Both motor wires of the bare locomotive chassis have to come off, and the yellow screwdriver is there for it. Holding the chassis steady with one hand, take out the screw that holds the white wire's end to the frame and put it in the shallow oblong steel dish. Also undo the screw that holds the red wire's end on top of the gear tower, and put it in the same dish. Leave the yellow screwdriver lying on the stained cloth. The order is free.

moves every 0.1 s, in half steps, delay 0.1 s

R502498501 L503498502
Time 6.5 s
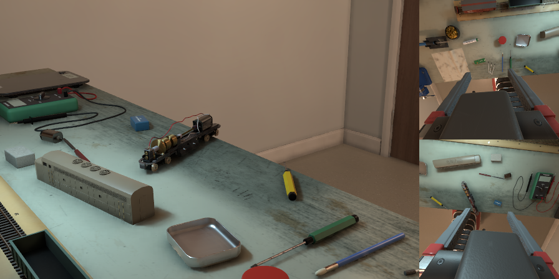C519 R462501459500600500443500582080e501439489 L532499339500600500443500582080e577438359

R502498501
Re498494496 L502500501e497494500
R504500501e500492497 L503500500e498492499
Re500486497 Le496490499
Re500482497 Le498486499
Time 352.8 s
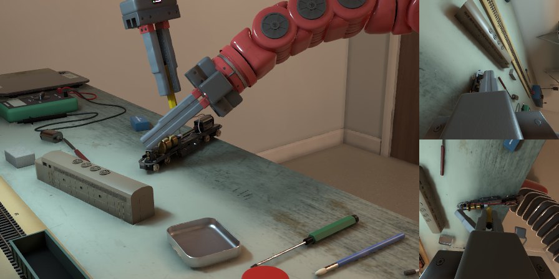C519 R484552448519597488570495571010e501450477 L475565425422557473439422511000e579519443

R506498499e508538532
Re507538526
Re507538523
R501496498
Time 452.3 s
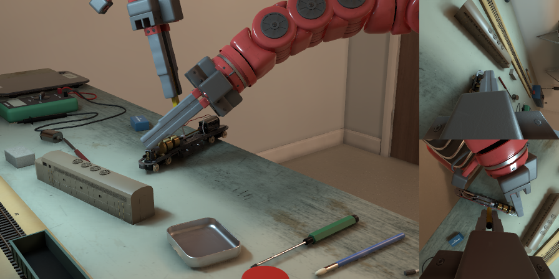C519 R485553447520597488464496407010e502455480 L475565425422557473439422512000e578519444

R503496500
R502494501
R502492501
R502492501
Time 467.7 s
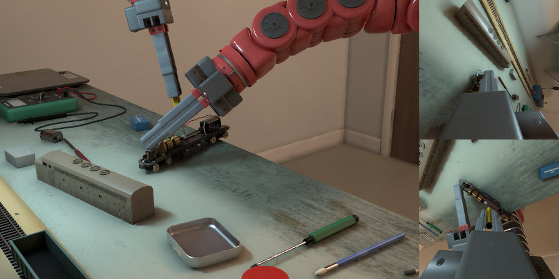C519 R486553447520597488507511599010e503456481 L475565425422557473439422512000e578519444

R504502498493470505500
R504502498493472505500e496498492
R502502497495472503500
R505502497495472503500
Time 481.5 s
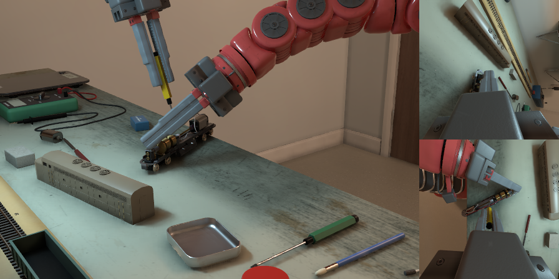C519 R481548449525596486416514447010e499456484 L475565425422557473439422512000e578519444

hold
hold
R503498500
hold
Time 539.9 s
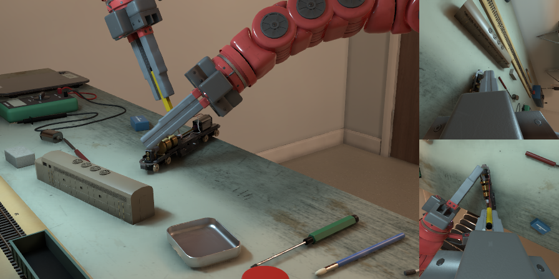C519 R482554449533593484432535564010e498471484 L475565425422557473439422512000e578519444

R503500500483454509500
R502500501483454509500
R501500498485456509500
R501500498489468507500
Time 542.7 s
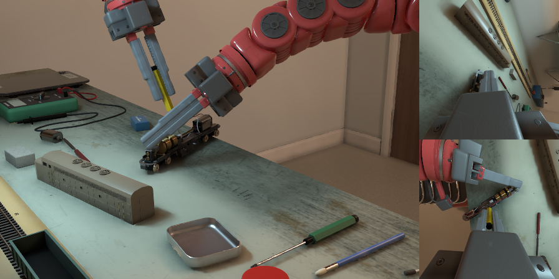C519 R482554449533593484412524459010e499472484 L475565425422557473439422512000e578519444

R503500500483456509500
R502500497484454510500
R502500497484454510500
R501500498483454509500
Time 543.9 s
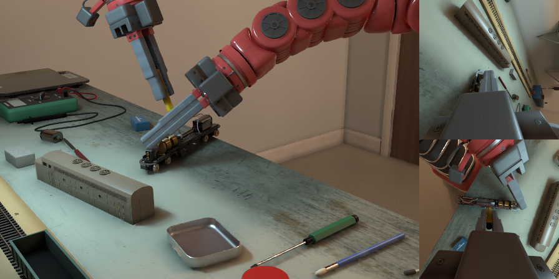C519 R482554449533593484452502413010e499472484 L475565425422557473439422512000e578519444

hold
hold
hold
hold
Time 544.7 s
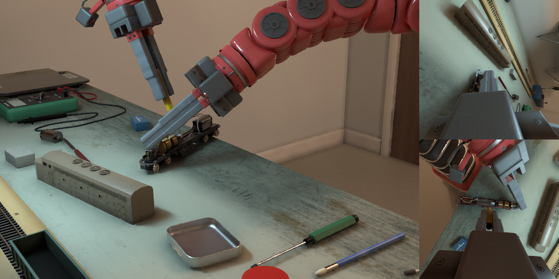C519 R482554449534593484452502412010e499472484 L475565425422557473439422512000e578519444

hold
hold
hold
hold
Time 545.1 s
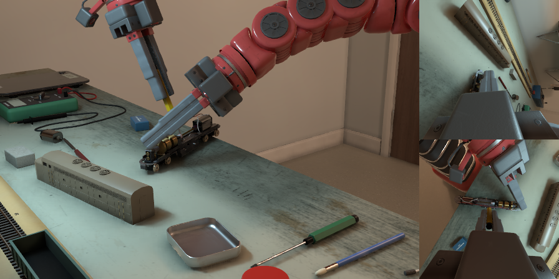C519 R482554449534593484452502412010e499472484 L475565425422557473439422512000e578519444

hold
hold
hold
hold
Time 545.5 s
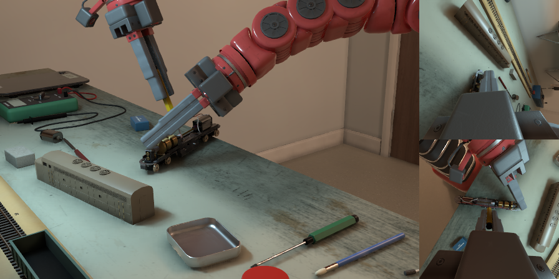C519 R482554449534593484452502412010e499472484 L475565425422557473439422512000e578519444

hold
hold
hold
hold
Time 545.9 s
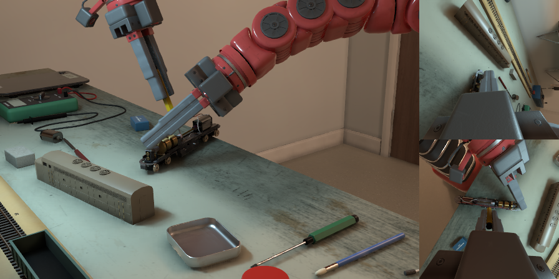C519 R482554449534593484452502412010e499472484 L475565425422557473439422512000e578519444

hold
hold
hold
hold
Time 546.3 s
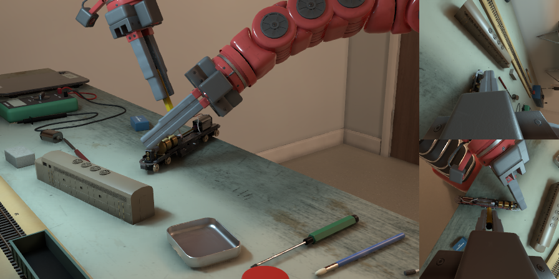C519 R482554449534593484452502412010e499472484 L475565425422557473439422512000e578519444

hold
R501498498
R498496499
R497492500
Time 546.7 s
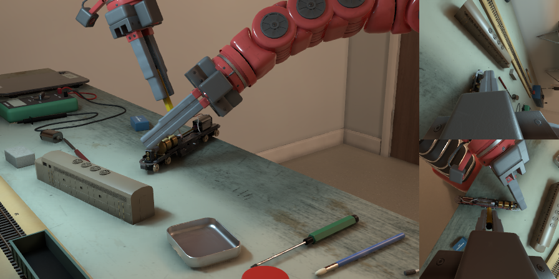C519 R482554449534593484452502412010e499472484 L475565425422557473439422512000e578519444

R497490500
hold
hold
hold
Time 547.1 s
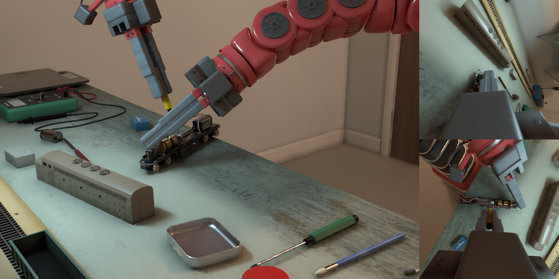C519 R481553449533593483452501412010e499472484 L475565425422557473439422512000e578519444

hold
R504496498502500504500
R504496498503500505500
R507494498504500508500
R508494499504500508500
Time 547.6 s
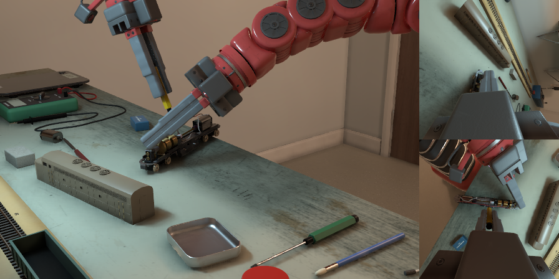C519 R481553449532593484452501412010e499471484 L475565425422557473439422512000e578519444

R510494497504500508500
hold
R502496497502500504500
hold
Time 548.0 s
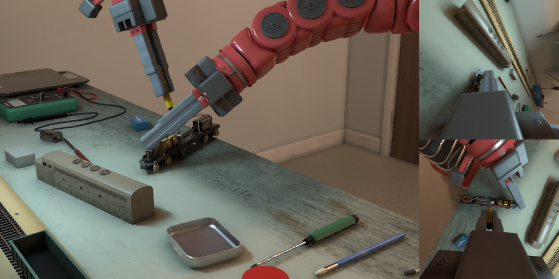C519 R482552449528595486452501412010e501468485 L475565425422557473439422512000e578519444

hold
hold
R504498501511538496500
R506498502520576490500
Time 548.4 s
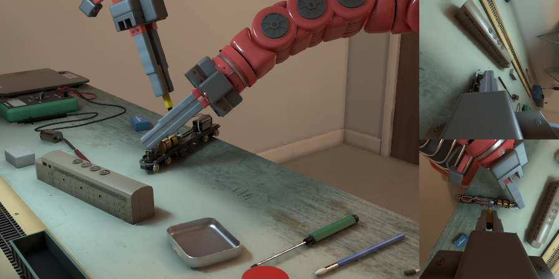C519 R482552448527595487452501412010e501468484 L475565425422557473439422512000e578519444

R504498501530606485500
R506496499534616483500
R506496499534618483500
R504496498534618483500
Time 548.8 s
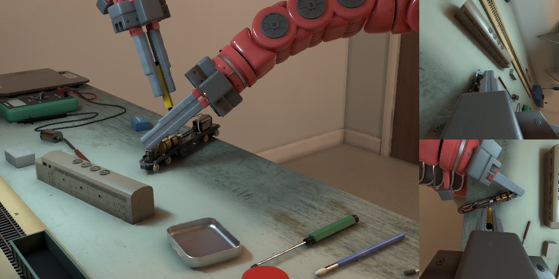C519 R482552448527595486417515446010e501467485 L475565425422557473439422512000e578519444

R504498501534620483500
R502498501534620483500
R502498501534620483500
R501496498534620483500
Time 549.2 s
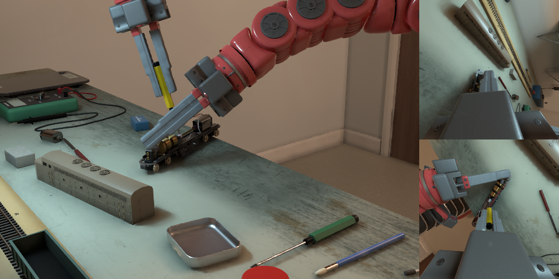C519 R482552448527595487405529513010e501466485 L475565425422557473439422512000e578519444

R501496498534620483500
R504496498532614485500
R504496498524584489500
hold
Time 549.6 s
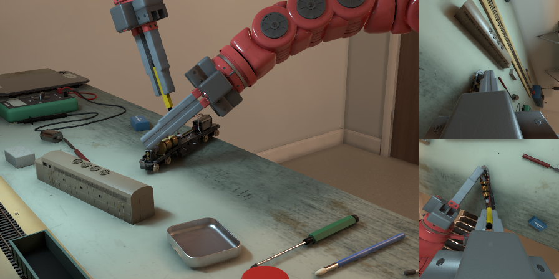C519 R482552448527595486438528573010e500463484 L475565425422557473439422512000e578519444

R501496498
hold
hold
hold
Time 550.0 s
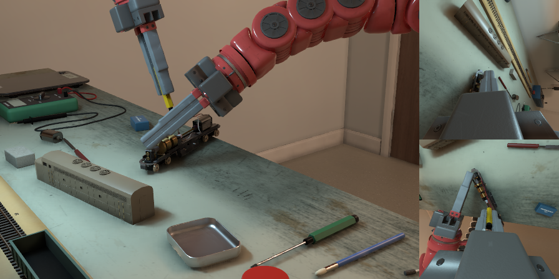C519 R482552448527595487455525586010e499462484 L475565425422557473439422512000e578519444

R503500500
R506504499
hold
hold
hold
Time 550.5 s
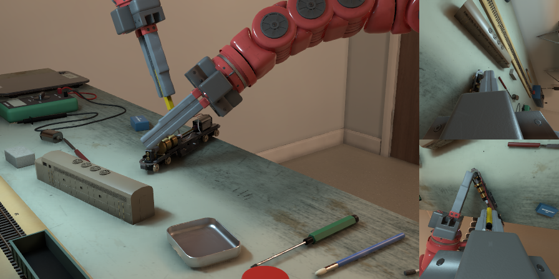C519 R483553448527595487455525586010e499462483 L475565425422557473439422512000e578519444

hold
hold
R504498498
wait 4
R504498498
R504500498
hold
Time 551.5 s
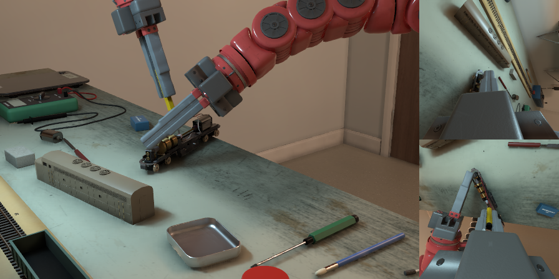C519 R483553448527595487455524586010e499462483 L475565425422557473439422512000e578519444

hold
R503500500497494500500
R503500500496486502500
R503500500493480502500
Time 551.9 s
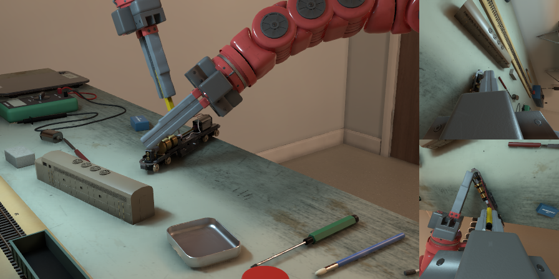C519 R483553448527595487454525585010e499463483 L475565425422557473439422512000e578519444

R504500498495478503500
R503500500493476502500
R504500498495478503500
R504500501495484503500
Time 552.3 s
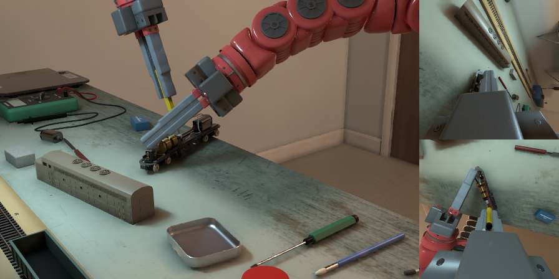C519 R483553448527595487444527579010e500464483 L475565425422557473439422512000e578519444

hold
R504500501
R503500500500498500500
hold
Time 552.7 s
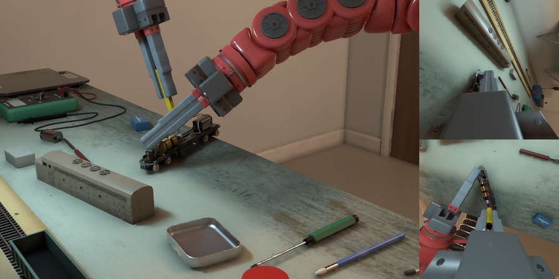C519 R483553448526596486439528574010e500464484 L475565425422557473439422512000e578519444

hold
hold
R504500498499492502500
R504500498496484502500
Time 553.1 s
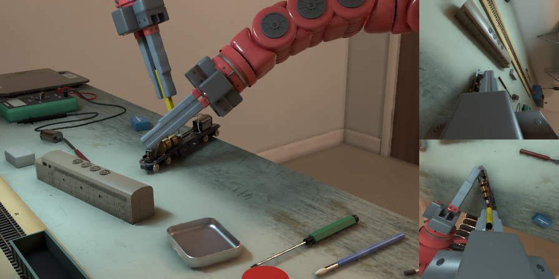C519 R483553448527595487438528574010e500464484 L475565425422557473439422512000e578519444

R504500498495478503500
R504500501493478502500
R503500502493476502500
R506498502495478503500
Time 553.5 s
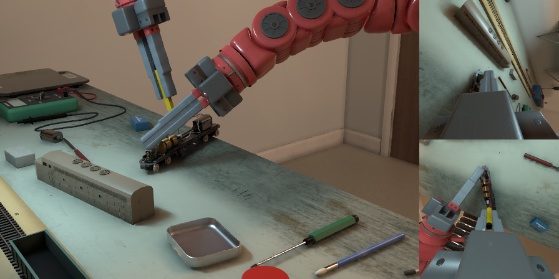C519 R483553448527595487431529567010e500465484 L475565425422557473439422512000e578519444

R504500501498484503500
R504500501499490502500
R504500501
hold
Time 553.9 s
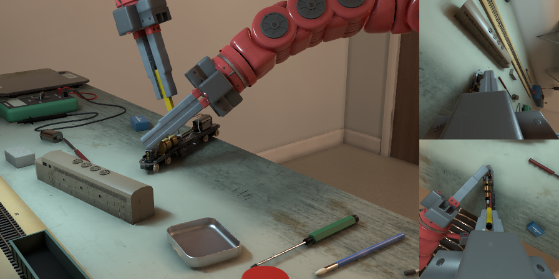C519 R483553448527595487425529559010e500465484 L475565425422557473439422512000e578519444

hold
hold
R506500499499494502500
R504500501496486502500
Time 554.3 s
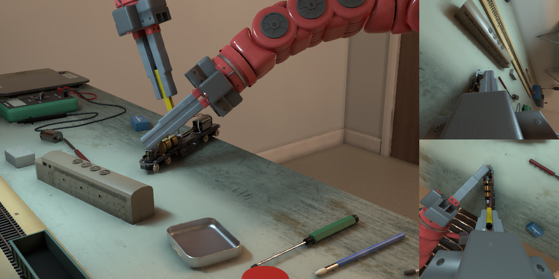C519 R483553448527595486424529558010e500465484 L475565425422557473439422512000e578519444

R504500501495480503500
R504500501493478502500
R504500501495476503500
R504500501495478503500
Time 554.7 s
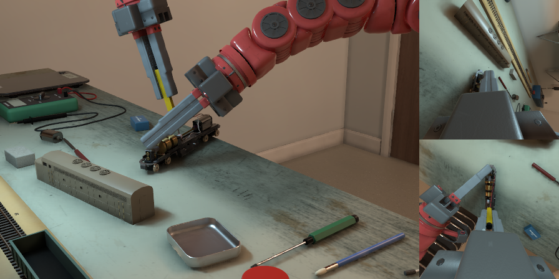C519 R483553448526595486419530550010e501465484 L475565425422557473439422512000e578519444

R504500501496484502500
hold
hold
hold
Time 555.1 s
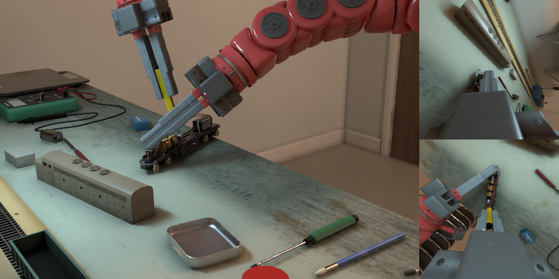C519 R483553448526595486414530541010e501466485 L475565425422557473439422512000e578519444

hold
R503500500500492500500
R502500501497484500500
R503500500496478502500
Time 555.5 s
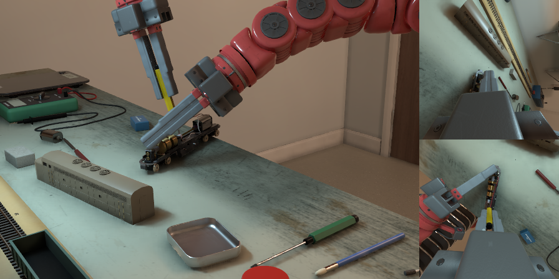C519 R483553448526595486413530540010e501466485 L475565425422557473439422512000e578519444

R503500500495476503500
R504500501493476505500
R503500500495478503500
R502500501496484502500
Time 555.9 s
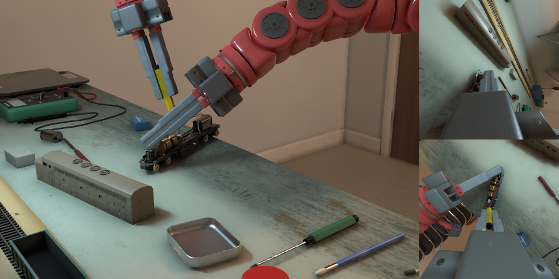C519 R483553448527595486408529528010e501466484 L475565425422557473439422512000e578519444

R503500500
hold
hold
hold
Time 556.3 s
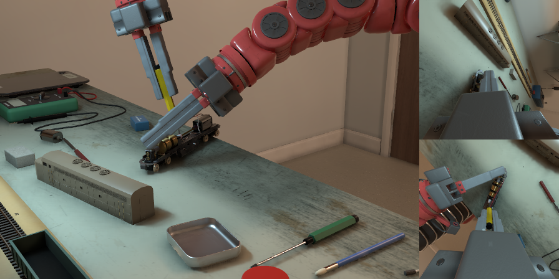C519 R483553448527595486407529521010e501466485 L475565425422557473439422512000e578519444

R503500500499492502500
R502500501496486502500
R503500500495480503500
R503500500495478503500
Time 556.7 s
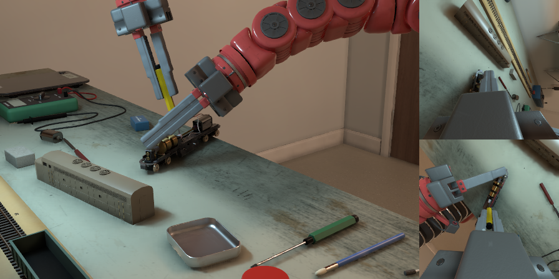C519 R483553448527595486405529516010e501466485 L475565425422557473439422512000e578519444

R503500500495476503500
R503500500495478503500
R503500500496484502500
hold
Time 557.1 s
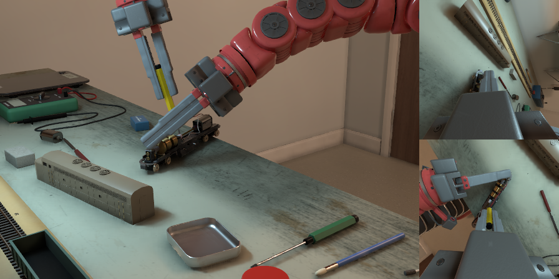C519 R483553448526596486404527503010e501467485 L475565425422557473439422512000e578519444

hold
hold
hold
R502500501497492500500
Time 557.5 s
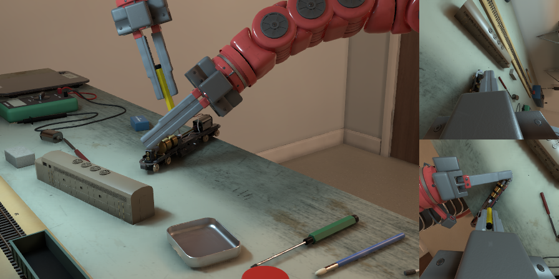C519 R483553448526595486404527500010e501467485 L475565425422557473439422512000e578519444

R503500500496484502500
R501500498496480502500
R503500500495478503500
R503500500495476503500
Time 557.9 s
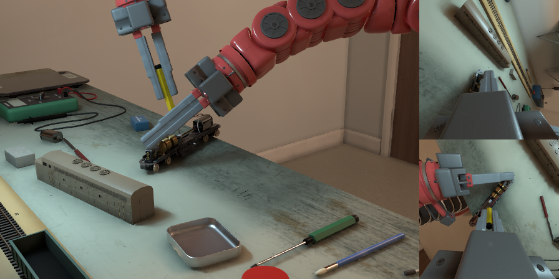C519 R483553448527595486404526492010e501467485 L475565425422557473439422512000e578519444

R503500500495478503500
R503500500496484502500
hold
hold
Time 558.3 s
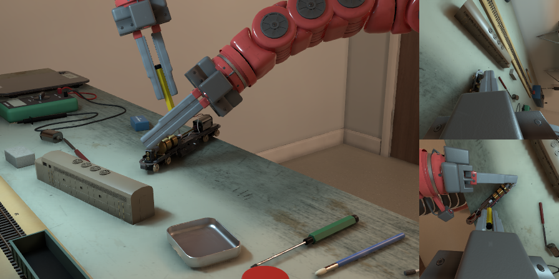C519 R483553448527595487405524480010e501467484 L475565426422557473439422512000e578519444

hold
hold
R503500500499492502500
R503500500496484502500
R503500500495478503500
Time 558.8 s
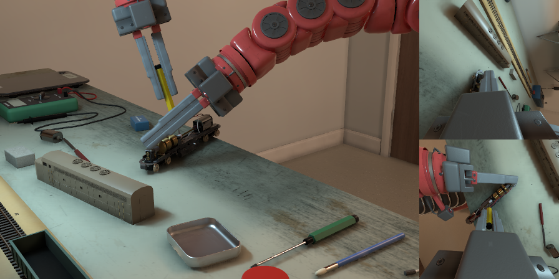C519 R483553448527595487405523478010e501467484 L475565426422557473439422512000e578519444

R504500501492478504500
R504500501493478505500
R503500500493478502500
R503500500496484502500
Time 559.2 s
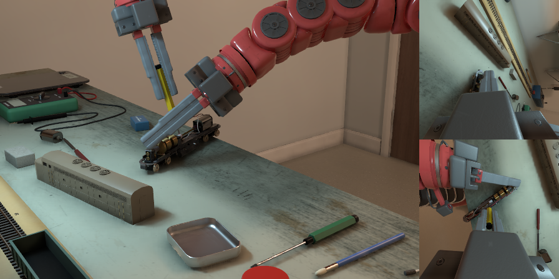C519 R483553448526595486408521467010e502467485 L475565426422557473439422512000e578519444

hold
hold
hold
hold
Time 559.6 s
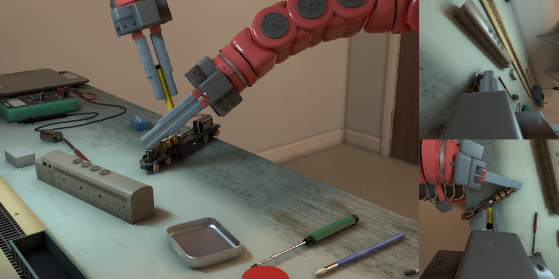C519 R483553448526595486410519460010e501468485 L475565426422557473439422512000e578519444

hold
hold
hold
hold
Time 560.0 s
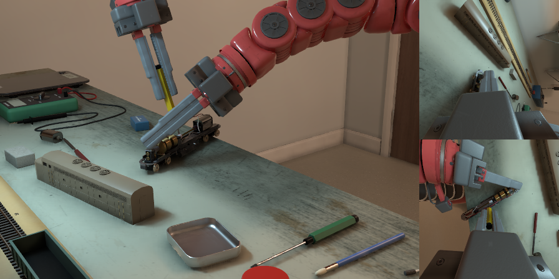C519 R483553448526595486410519460010e502468485 L475565426422557473439422512000e578519444

hold
hold
hold
hold
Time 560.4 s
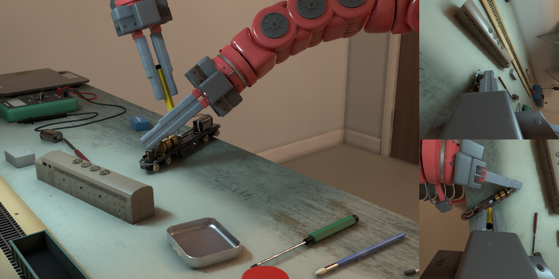C519 R483553448526595486410519460010e502468485 L475565426422557473439422512000e578519444

hold
hold
hold
hold
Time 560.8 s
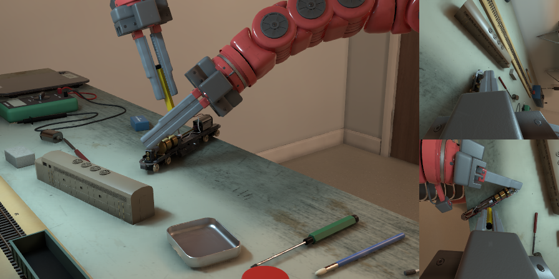C519 R483553448526595486410519460010e502468485 L475565426422557473439422512000e578519444

hold
hold
hold
hold
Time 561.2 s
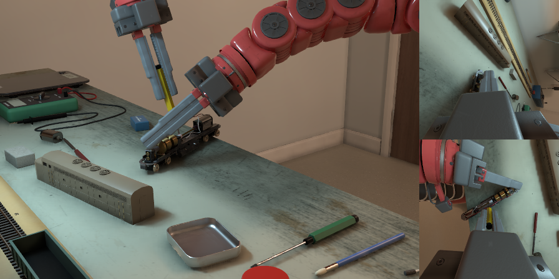C519 R483553448526595486410519460010e502468485 L475565426422557473439422512000e578519444

hold
hold
hold
hold
hold
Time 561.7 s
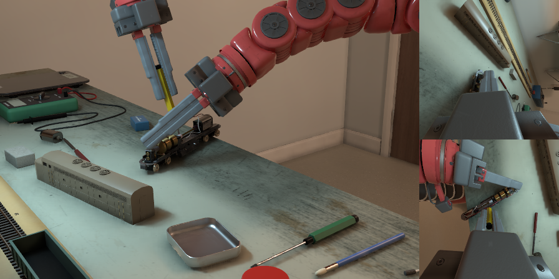C519 R483553448526595486410519460010e502468485 L475565426422557473439422512000e578519444

hold
hold
R504496501
R502494501
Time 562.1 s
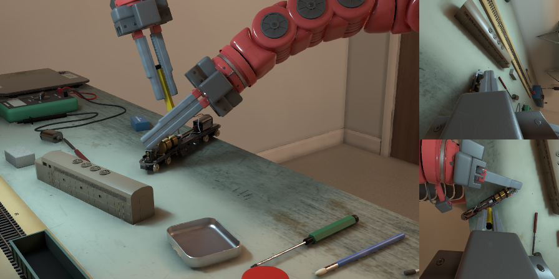C519 R483553448526595486410519460010e502468485 L475565426422557473439422512000e578519444

R500490503
R499490502
R500490500
hold
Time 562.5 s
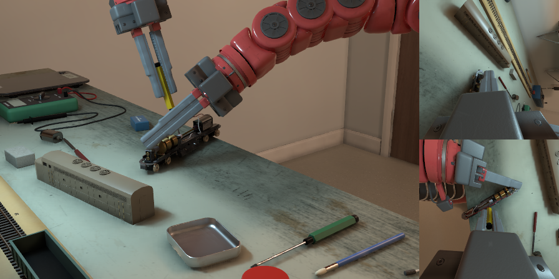C519 R482552448527595486410519460010e501467485 L475565426422557473439422512000e578519444

hold
hold
R500498500500500497500
R499498502498500496500
R499498502497500495500
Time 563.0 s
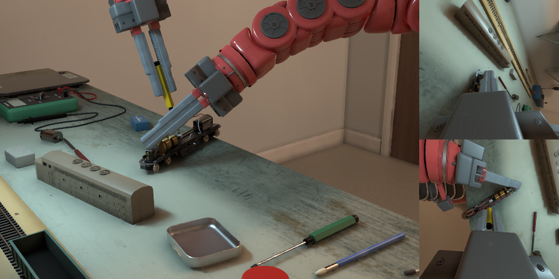C519 R482552448527595486410520460010e501467485 L475565426422557473439422512000e578519444

R499498502495500493500
R499498502495500493500
R497500500496500492500
hold
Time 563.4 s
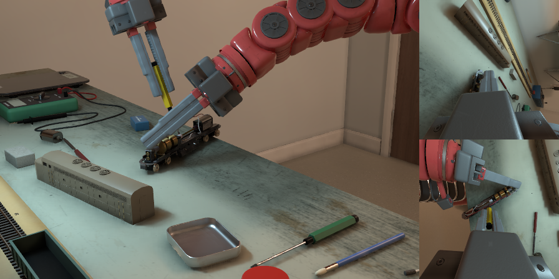C519 R481552449530594484411522460010e500470485 L475565426422557473439422512000e578519444

hold
hold
hold
hold
